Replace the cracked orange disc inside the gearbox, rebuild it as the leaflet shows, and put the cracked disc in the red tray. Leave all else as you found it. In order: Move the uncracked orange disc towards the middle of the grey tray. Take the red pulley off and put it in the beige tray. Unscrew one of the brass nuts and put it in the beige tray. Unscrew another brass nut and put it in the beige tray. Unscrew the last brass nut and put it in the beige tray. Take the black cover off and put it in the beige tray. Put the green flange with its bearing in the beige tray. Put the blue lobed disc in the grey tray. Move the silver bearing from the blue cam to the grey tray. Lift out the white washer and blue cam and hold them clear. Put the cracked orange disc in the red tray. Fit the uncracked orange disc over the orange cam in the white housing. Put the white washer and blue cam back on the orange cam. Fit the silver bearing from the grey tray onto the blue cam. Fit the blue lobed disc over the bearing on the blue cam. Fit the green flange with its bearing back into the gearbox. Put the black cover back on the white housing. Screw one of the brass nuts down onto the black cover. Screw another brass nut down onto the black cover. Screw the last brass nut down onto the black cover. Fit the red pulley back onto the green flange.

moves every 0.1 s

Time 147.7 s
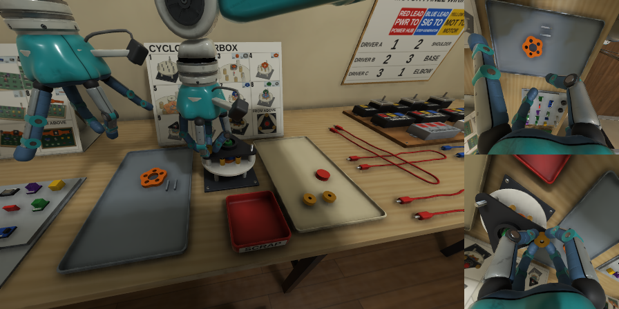C538 R487550314499600500400499503019t500484623i516500623m500517623r484500622e558481308 L446533307500600500589500454022t500518623i592500612m500482623r409500613e385476268 E490538

R501498499500445500500e499494501
R501498499500445500500
R501498499501445499500
R501498499501445500500
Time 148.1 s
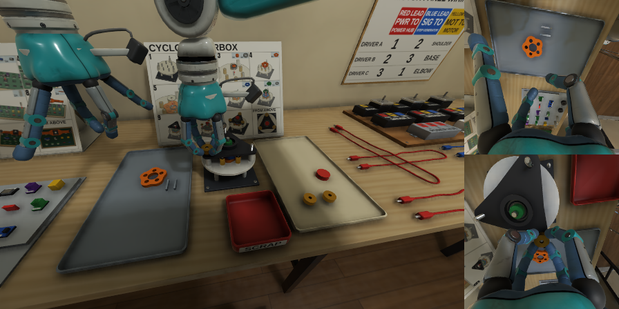C538 R486550314500600500430500429019t500484623i516500623m500517623r484500623e558479308 L446533307500600500589500454022t500518623i592500612m500482623r409500613e385476268 E490538

R501498499500445500500
R500499499500445499500e498495500
R500499499500444499500
R501498499500445500500
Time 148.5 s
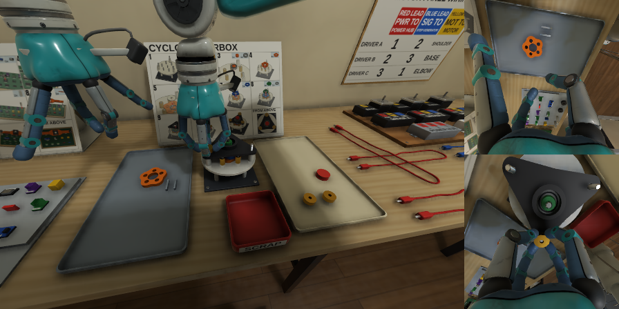C538 R486550314500600500517500401019t500484623i516500623m500517623r484500623e557478308 L446533307500600500589500454022t500518623i592500612m500482623r409500613e385476268 E490538

R501498499500445500500
R501499499500445500500e500497500
R501499499501446500500
R501498499501450500500
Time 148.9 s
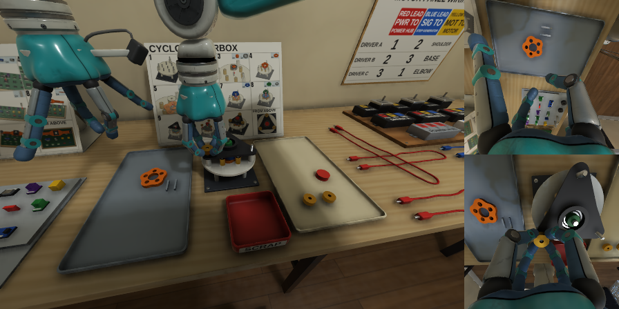C538 R486550314500600501584501446019t500484623i516500623m500516623r484500623e557477308 L446533307500600500589500454022t500518623i592500612m500482623r409500613e385476268 E490538

R501497499500468500500
hold
R501496499
R501496499500500500500
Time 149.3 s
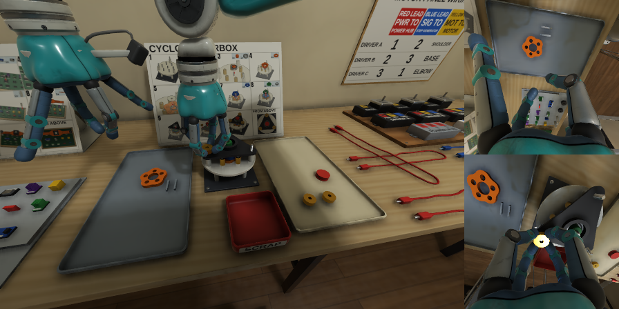C538 R486549314500600500596501472019t500484624i516500623m500516623r484500623e557477308 L446534307500600500589500454022t500518623i592500612m500482623r409500613e385476268 E490538

hold
hold
R502486499500504500500
R506477498500511500500
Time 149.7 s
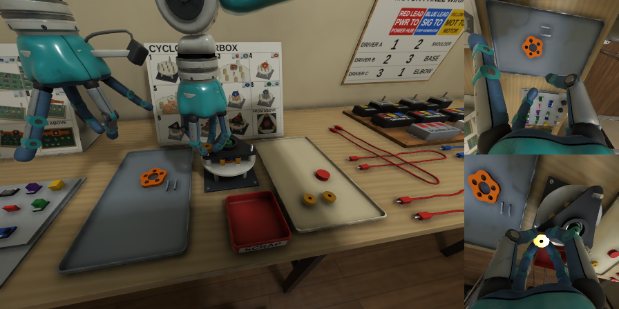C538 R487547314499600500595501470019t500484624i516500623m500516623r484500623e558476308 L446534307500600500589500454022t500518623i592500612m500482623r409500613e385476268 E490538

R514482497500527500500e514486503
R521492495500543500500
R524496495500550500500
R524497495500551500500
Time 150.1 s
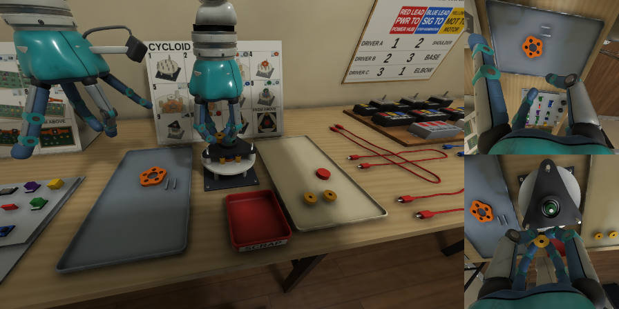C538 R495542313500600501565501424019t500484624i516500623m500516623r484500623e566471309 L446533307500600500589500454022t500518623i592500612m500482623r409500613e385476268 E490538

R524498494499551500500
R525498494499552500500
R525499495500552500500
R524498495500552500500e521496498
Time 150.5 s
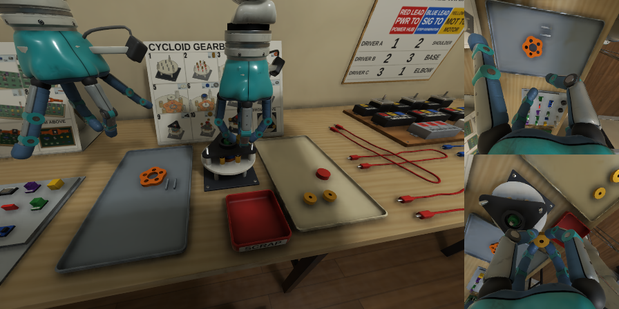C538 R505541311500600501493501400019t500484624i516500623m500516623r484500623e577471309 L446533307500600500589500454022t500518623i592500612m500482623r409500613e385476268 E490538

R524498495500552500500e522496497
R524498495500552500500
R525498495499551500500
R525499495499551500500
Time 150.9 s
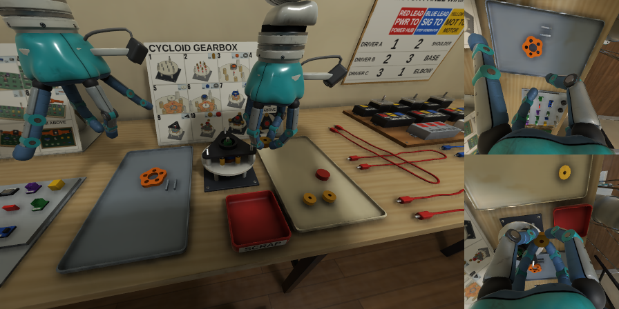C538 R516542309500600500425500434019t500484624i516500623m500516623r484500623e587471307 L446533307500600500589500454022t500518623i592500612m500482623r409500613e385476268 E490538

R525499495500551500500
R526500494500549500500
R530506494500540500500
R535513493500532500500
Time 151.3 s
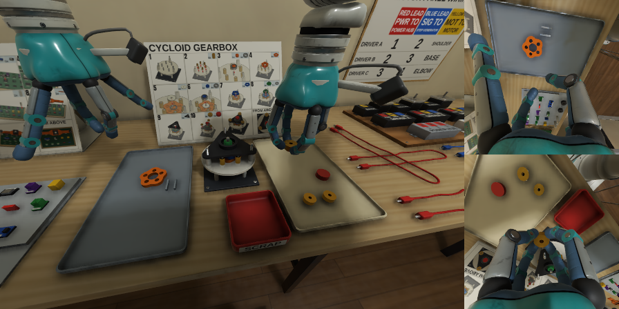C538 R526542307500600501400500492019t500484624i516500623m500516623r484500623e599472303 L446533307500600500589500454022t500518623i592500612m500482623r409500613e385476268 E490538

R540518492499527500500
R543520492499525500500e536503480
R544521492500525500500
R543521492500525500500
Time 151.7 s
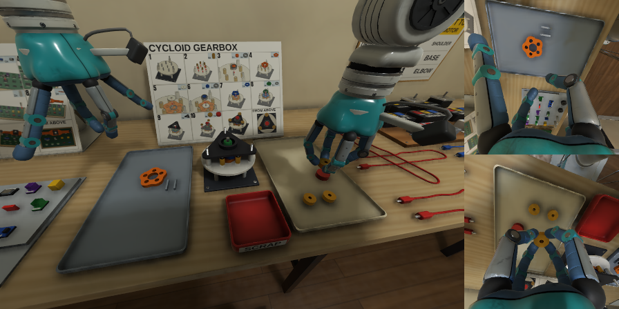C538 R544551304500600500406500533019t500484624i516500623m500516623r484500623e615475295 L446533307500600500589500454022t500518623i592500612m500482623r409500613e385476268 E490538

R538519493500522500500
R532517494500518500500
R522516495500512500500
R513517497500507500500
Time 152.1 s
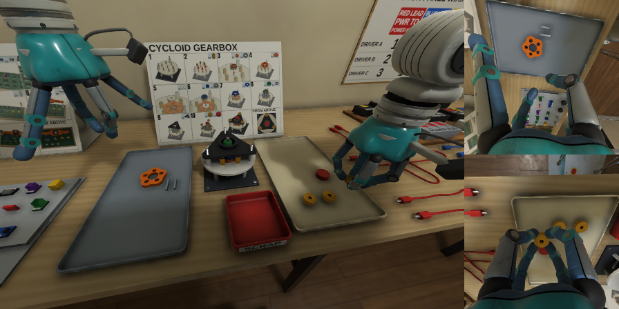C538 R561561302500600500421500561019t500484624i516500623m500516623r484500623e625477286 L446533307500600500589500454022t500518623i592500612m500482623r409500613e385476268 E490538

R505518499
R501517500
R500513500
R500508500
